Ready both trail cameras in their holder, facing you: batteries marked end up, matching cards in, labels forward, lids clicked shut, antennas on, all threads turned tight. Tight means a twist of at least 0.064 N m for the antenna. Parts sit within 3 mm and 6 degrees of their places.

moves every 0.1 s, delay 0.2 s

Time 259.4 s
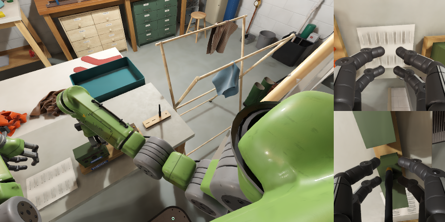C552 R431653330500600500536500407027t519478647i518522647m482522647r482478647e495611292 L367650303500600500588500547016t518517645i518485644m482485644r482515644e421599248

L519499519
R503499500 L534500537
R515498505 L542500546
R529497512 L543499547
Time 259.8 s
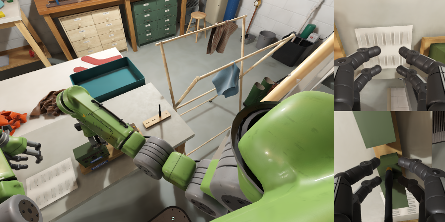C551 R431653330500600500536500407027t519478647i518522647m482522646r482478647e495611292 L371650307500600500588500547028t518522647i518478646m482479646r482521646e422598250

R539497522499495500500 L542499547e510496529
R543498531500490500500 L542499545e510500531
R544500537500488500500 L543500542e512497529
R545500541500489499500 L546501536
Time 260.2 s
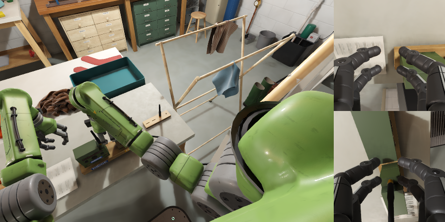C552 R441652336500600500539500408027t519478647i518522647m482522646r482478647e502611292 L388651328500600500588500547028t518522647i518478646m482479646r482521646e427596261

R545500542500492499500 L552504519
R546500542500495500500 L554505503
R546499541 L535503496
R545499541 L512500496500500499500
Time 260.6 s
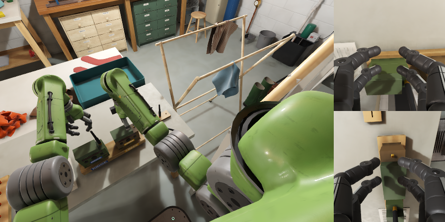C552 R460652353500600499553499415027t519478647i518522647m482522646r482478647e510610297 L409652342500600499588501547028t518522647i518478646m482479646r482521646e435595269

R544500542501500499500
R542501543
R543500543
R542499540
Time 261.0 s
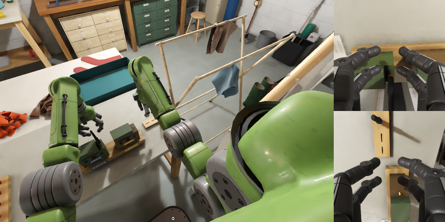C552 R480652373499600499555499416027t519478647i518522647m482522647r482478647e516608307 L417653342500600500588500547028t518522647i518478646m482479646r482521646e439596268

R527499523
hold
hold
R498498497
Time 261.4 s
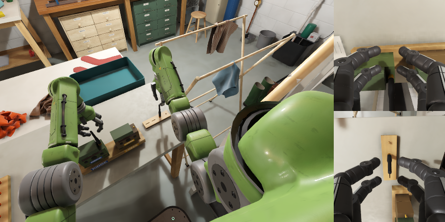C552 R497653388500600499555499416027t519478647i518522647m482522646r482478647e521604316 L417653342500600500588500547028t518522647i518478646m482479646r482521646e439596267

hold
hold
R499499499
R498499498 L500499497
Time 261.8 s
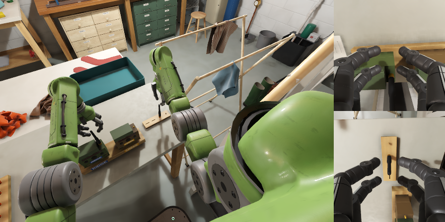C552 R497653389500600500555500416027t519478647i518522647m482522646r482478647e521605317 L417653342500600500588500547028t518522647i518478646m482479646r482521646e439596268

hold
hold
L500499498
hold
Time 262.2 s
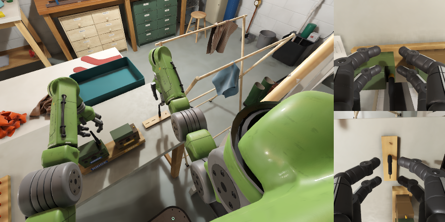C552 R496653388500600499555500416027t519478647i518522647m482522646r482478647e521605316 L417653341500600500588500547028t518522647i518478646m482479646r482521646e439596267

R499504498 L503500496
R498514497 L508500489
R498525496 L511500484
R500535497501500500500 L511500484
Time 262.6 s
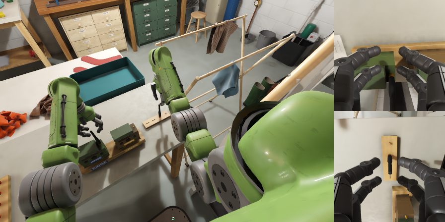C552 R496653388500600500555500416027t519478647i518522647m482522646r482478647e521605316 L418653341500600500588500547028t518522647i518478646m482479646r482521646e439596267

R501541498 L510500484
R501544499 L509500485500500500500
R501535500 L506500488
R500517499 L503500494
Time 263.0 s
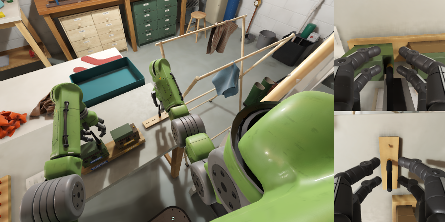C552 R495668388500600500555500416027t519478647i518522647m482522646r482478647e521613315 L422653335500600500588500547028t518522647i518478646m482479646r482521646e442599260

R500503499
hold
hold
L500499498
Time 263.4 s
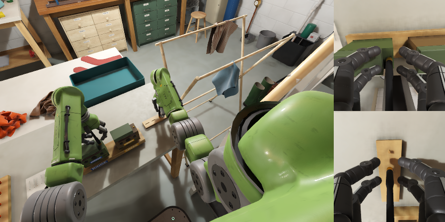C552 R496678388500600500555500416027t519478647i518522647m482522646r482478647e521616315 L424653332500600500588500547028t518522647i518478646m482479646r482521646e444599257

hold
R501498498
hold
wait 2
Rt500505500i500495500m500495500r500505500 Lt500495500i500504500m500505500r500496500
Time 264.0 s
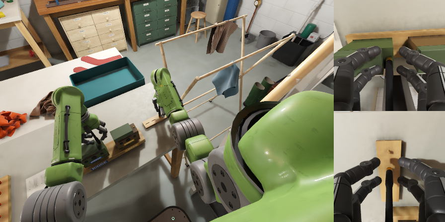C552 R496678388500600500555500416027t519478647i518522647m482522646r482478647e521617315 L424653332500600500588500547028t518522647i518478646m482479646r482521646e444599257

Ri500490500m500490500r500510500 L500500499t500489500i500510500m500510500r500490500
Rt500505500i500493500m500490500r500510500 Lt500497499i500503499m500504499r500496499
Rt500505500i500495500m500495500r500505500 Lt500494498i500509497m500509497r500491497
Rt500505500i500497500m500497500r500503500 Lt500497500i500502500m500503500r500498500
Rt500502499i500496499m500496499r500504499 Lt500497501r500498501
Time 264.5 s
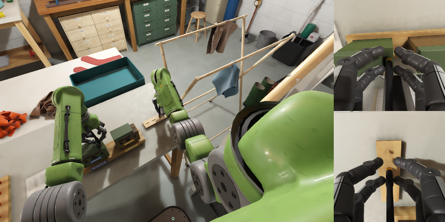C552 R496678388500600500555500416015t519483647i518514647m482514647r482486647e521617315 L424654332500600500588500547015t518515646i518484646m482485646r482515646e444599257

Rt500503498i500492497m500492497r500509497 Lt500498501i500501502m500497501r500503501
Rt500503498m500492496r500509496 Lt500500499i500500501m500501500r500499500
Rt500505498i500493497m500490496r500510496 Lt500497498i500505498m500507497r500494497
R500498498i500496499 Lt500495498i500507497m500510497r500490497
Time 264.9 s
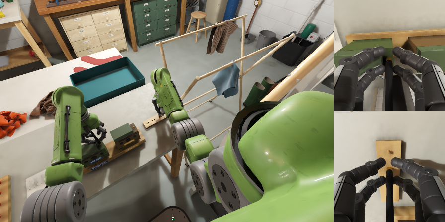C552 R496678388500600500555500416005t519488645i518509645m482513647r482487647e521617315 L424653332500600500588500547009t518512647i518487646m482485647r482515646e444599257

R500488498t500502500m500490497
R500475499 Lr500492498
R500459499
R499448497500499500500
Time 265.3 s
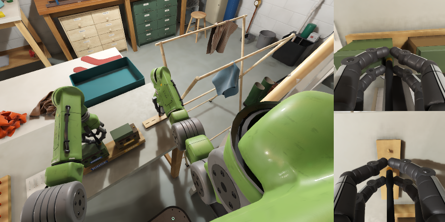C552 R496674388500600500555500416000t519491645i518505644m482513647r482487646e521616314 L424654332500600500588500547000t518508644i518493644m482487646r482513646e444599257

R492445492499492500500t500498502i500506503m500498500r500501500
R484451485499482500500
R476465478500473499500i500506502r500502500
R470481472500466499500t500499500m500497499
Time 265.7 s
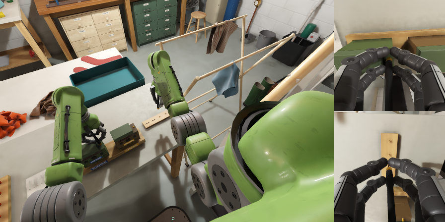C552 R494653386499600500562501421001t519490646i518507645m482513647r482487647e520608315 L424654332500600500588500547000t518507645i518493644m482487646r482513646e443599257

R468492470499463500500m500496499
R468497470499462500500r500504499
R468500470499462500500m500496498
R467501469499462500500m500496498r500505499
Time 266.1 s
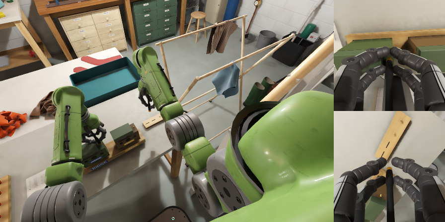C552 R481646375500600500592500462007t519489646i518511647m482513647r482486647e516602309 L424654332500600500588500547000t518507645i518493644m482487646r482513646e444599258

R467501469500462500500m500495498
R469501471500463501500r500506498
R474503475499469500500
R480504481499477500500m500495498
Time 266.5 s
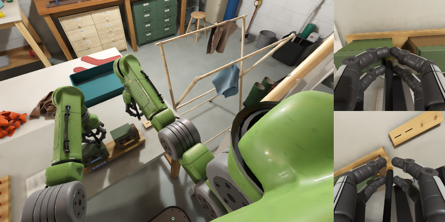C552 R467646362500600500598500519007t519488646i518512647m482513647r482487648e512600302 L424654332500600500588500547000t518507645i518493644m482487646r482513646e444599258

R490506489500487501500m500494498r500506497
R498506496
R501503499r500507497
Rm500493498
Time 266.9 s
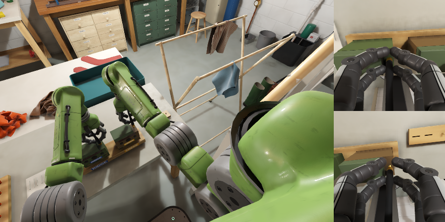C552 R460649355500600500588500547007t519488646i518512647m482513647r482487647e510600298 L424654332500600500588500547000t518507645i518493644m482487646r482513646e444599258

hold
hold
Rm500493497r500508497
R501500499m500492497
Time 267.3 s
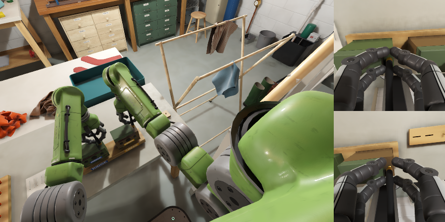C552 R460649355500600500588500547007t519488646i518512647m482513647r482487647e510601298 L424654332500600500588500547000t518507645i518493644m482487646r482513646e444599258

R501501498
R501503498
R501504498m500492497
R501505499r500509497
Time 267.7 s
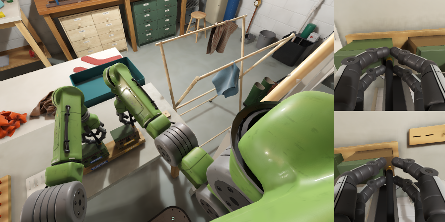C552 R460650355500600500588500547007t519488646i518512647m482513647r482487647e510601298 L424654332500600500588500547000t518507645i518493644m482487646r482513646e444599258

R501505499m500491497
R501504499
hold
Rm500491496r500510496
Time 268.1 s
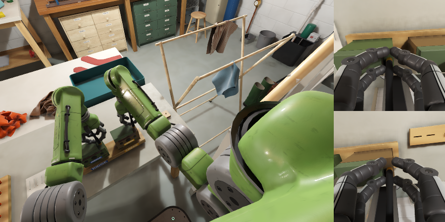C552 R460652355500600500588500547007t519488646i518512647m482513647r482487647e510602298 L424654332500600500588500547000t518507645i518493644m482487646r482513646e444599258

hold
hold
R504501500500523500500e501498501 L503499500500523500500e500508503
R507501501500546499500m500490497r500510497 L507499501500547500500
R509501500500554500500 L508499501500554501500
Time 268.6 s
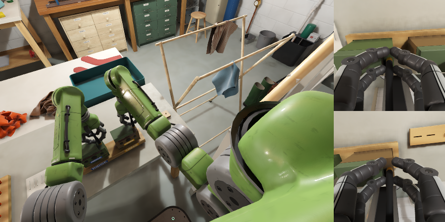C552 R460652355500600500590500543007t519488646i518512647m482513646r482488647e510603298 L424653332500600500590500543000t518507645i518493644m482487646r482513646e444599258

R509501499500555500500 L509500499500554500500
R509501497500554500500r500511496 L509500496500554500500
R509501495500555499500r500511496 L508500495500554500500
R508501493500555499500m500489496 L507500494500554500500
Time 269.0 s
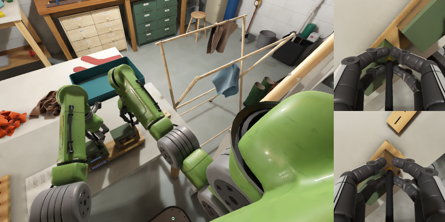C552 R463651356500600500594500465007t519488646i518512647m482513647r482487647e512604298 L428653333500600500593500464000t518507645i518493644m482487646r482513646e445603259

R506502492500555499500 L506500492500554500500
R504502491500555500500r500512496 L504500491500554500500
R503501490500555500500e502506495 L503500491500554500500
R501501490500555499500e502499494 L501500490499554500500
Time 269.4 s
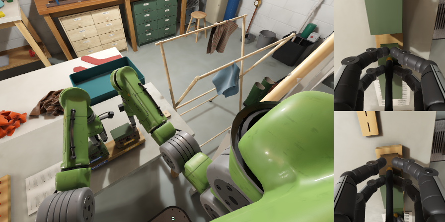C552 R466651353500600500537500407007t519488646i518512647m482512647r482487647e513610296 L431653330500600501536501407000t518507645i518493644m482487646r482513646e446607256

R499501490499554499500m500489496e500500496 L499500490499554500500e499504500
R497502490499554500500e499500497 L497500491500554500500e499502495
R496502491500555500500r500513495e499500497 L495500492500554500500e498501495
R494501492500555499500m500489496e497501499 L494500493500554500500e498500496
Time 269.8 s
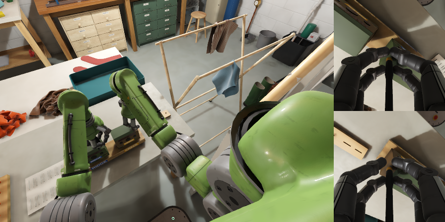C552 R466651350500600500457500410007t519488646i518512647m482512647r482487647e514611294 L431653326500600500456500410000t518507645i518493644m482487646r482513646e446611254

R493502493499555500500e495502501 L492500494500554500500e497499497
R492502495499555500500e495500502 L491500496500554501500e497500499
R491501497499555500500m500488496e494499503 L491500497500554501500e497500500
R491501499500554500500e496499503 L491500499500554500500e496502504
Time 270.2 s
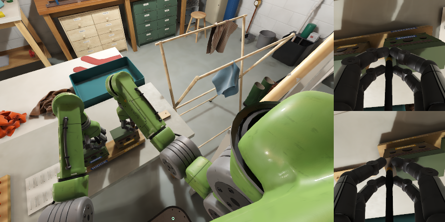C552 R463652347500600500404500471007t519488646i518512647m482512647r482487647e513611293 L427653324500600500404501471000t518507645i518493644m482487646r482513646e446611252

R491502500500554500500r500514495e497498502 L491500501499554500500e496502506
R492501502500555500500r500514494e497497502 L492500503500554501500e496499506
R493501503499555500500 L493501505500554500500
R494502505499555501500e495503506 L494501506500554500500e496502508
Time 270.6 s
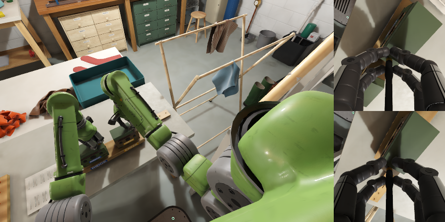C552 R459651348500600501414500551007t519488646i518512647m482512647r482487647e511610294 L424652325500600500414500551000t518507645i518493644m482487646r482513646e444611253

R495502507500555501500e498500504 L496500506500550501500e497502508
R498501507500555500500m500488495 L498500503500531501500
R500501506500551500500 L500501501500511500500
R500501504500531500500r500515494
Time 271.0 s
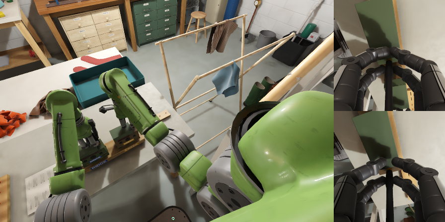C551 R457651351500600500479500598007t519488646i518512647m482512647r482488647e509609296 L421652327500600500472500596000t518507645i518493644m482487646r482513646e442611256

R500501501500511500500
hold
Rm500487495
hold
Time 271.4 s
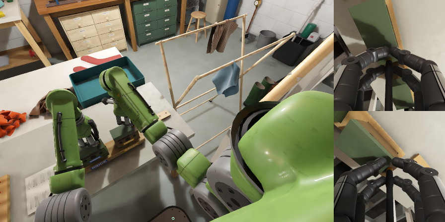C551 R457651353501600500517500598007t519488646i518512647m482512647r482488647e507610299 L422652328500600500476500597000t518507645i518493644m482487646r482513646e442611257

hold
Rt500497500i500503500m500490495r500512494
R499501499t500492500i500508500m500497496r500506495 Lt500502500i500498500m500505498r500496498
Rt500492500i500508500m500498496r500504495 Lt500508502i500492502m500498500r500503500
R499500499500497501500m500499497r500503496 Lt500512502i500488502m500494500r500507500
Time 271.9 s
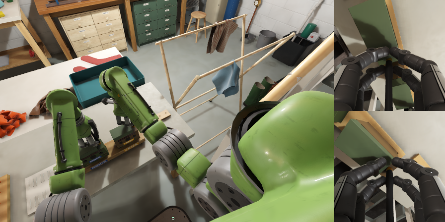C551 R457651353501600500517500598008t519488646i518512647m482512647r482488647e507611299 L422652328500600500476500597000t518507645i518493644m482487646r482513646e442611257

R499499496500478501500m500500498r500501498 Lm500493501r500507501
R500499492500458500500m500501499r500500499 L501499498501496500500i500493501m500494500
R502498490500449500500m500501500r500499500e502499494 L502498495501479500500i500497501m500497500
R503498490500448500500m500502501r500499501 L503498492500460500500r500501500
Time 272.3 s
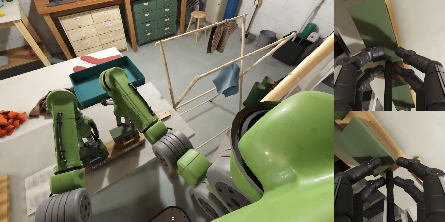C552 R457651352500600500503500600023t519480646i518520647m482514644r482487644e508611297 L422653327500600499476501597019t518518646i518483646m482483647r482518646e443611256

R505499492500448500500m500504502r500498501 L505499492500451500500
R506500493500448500500m500504502r500495502 L506500493500449500500
R508500495500448500500m500504502r500495502 L507499495500448500500
R508500496500448500500 L508499496500448500500
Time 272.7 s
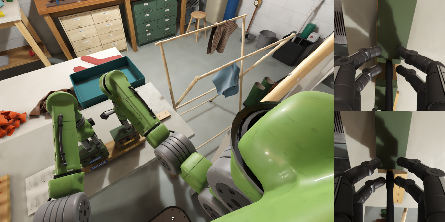C552 R458652348500600500432500573024t519480646i518520647m482516644r482485644e510610295 L423653325500600500432500573024t518520647i518480647m482480647r482520647e444610253

R509499498500448500500 L509500498500448500500
R509499499500448499500e503494499 L509499499500448500500e503493499
R508499501500448499500e504492499 L509499501500448500500e501499501
R508500502500448500500 L508499503500448499500
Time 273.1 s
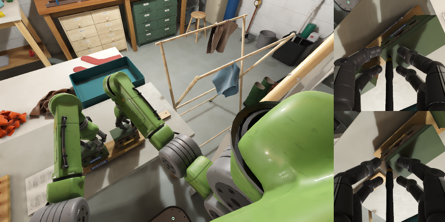C552 R462652347500600500400500502024t519480646i518520647m482520646r482481646e513607292 L426653324500600500400500502024t518520647i518480647m482480647r482520647e446606250

R508500504500448500500e502500502 L507500504500448499500
R507500505500448500500 L506499505500447500500
R504498506500448500500e499501505 L505499506500448500500
R503499506500448500500e498499506 L503499506501448500500e500495504
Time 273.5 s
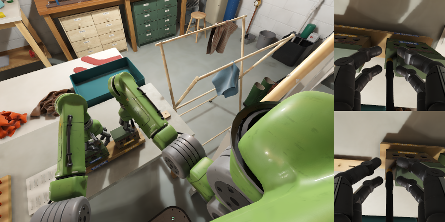C552 R465653348500600500429500430024t519480646i518520647m482520646r482481646e515606292 L430654325500600500429500430024t518520647i518480647m482480647r482520647e447604251

R502499507500447500500e499499504 L501499507501448500500e499496507
R500499507500448500500e498500504 L500499507500448500500e499495509
R498499507501448500500e497501504 L499499507500448500500e498495509
R497499507500448500500e498502503 L497500506500448500500e497497508
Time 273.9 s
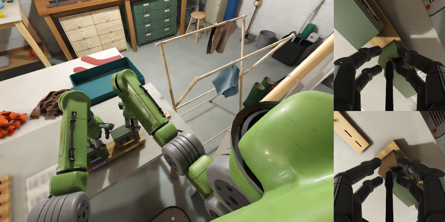C552 R466653351500600499500499400024t519480646i518520647m482520646r482481646e515606293 L431654328500600500500500400024t518520647i518480647m482480647r482520647e447601253

R495499506500448500500e497502505 L495499505501448500500e497497507
R494499505500448500500e496501504 L494499505501448500500e496499506
R493499503500447500500 L493499503500448500500e496501506
R492499501500447500500e496494503 L492499501500448500500e496500505
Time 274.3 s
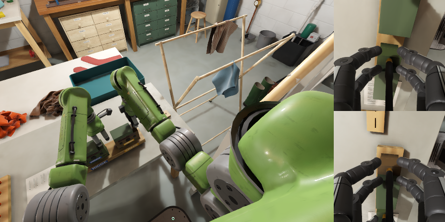C552 R465652355500600500572500430024t519480646i518520647m482520646r482481646e513605296 L429654332500600500572500430024t518520647i518480647m482480647r482520647e446598256

R492499500501448500500e497499502 L492498500501448500500e496499503
R492500498500448500500e497502501 L492500497500447500500e496500501
R492498496500448500500e496501503 L493499496500448500500e497498500
R494499495500452500500e497502501 L494499495500452500500e498500499
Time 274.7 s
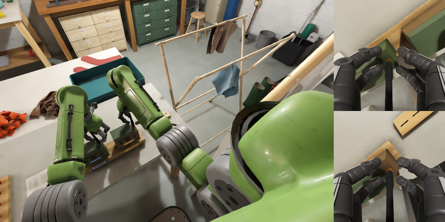C552 R462653356500600500600500503024t519480646i518520647m482520646r482481646e511604298 L426654333500600500600500503024t518520647i518480647m482480647r482520647e444598258

R497499496500470500500 L496500495500470500500e498502499
L499499497500489501500
hold
R501500499500500500500
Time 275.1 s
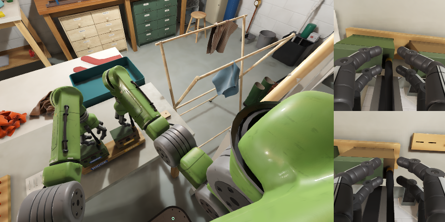C552 R459652355501600500578500563024t519480646i518520647m482520646r482481646e509604298 L423653332501600500578500563024t518520647i518480647m482480647r482520647e443598257

hold
hold
hold
hold
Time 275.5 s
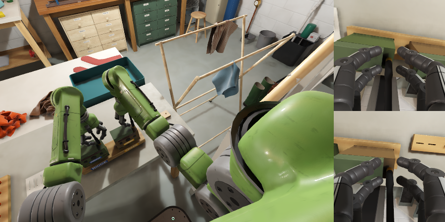C552 R459652355501600500577500564024t519480646i518520647m482520646r482481646e509603298 L423653332500600500577500564024t518520647i518480647m482480647r482520647e444598257

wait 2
R500499499500500501500t500505500i500495500m500496500r500504500 L501497499t500495500i500505500m500505500r500495500
L500496499
Rt500505500i500495500m500495500r500504500 Lt500495500i500505500m500505500r500495500
Rt500505500i500495500m500495500r500504500 L500499498500500499500t500495500i500505500m500505500r500495500
Ri500496500m500495500r500504500 Lt500498499i500503499m500503499r500497499
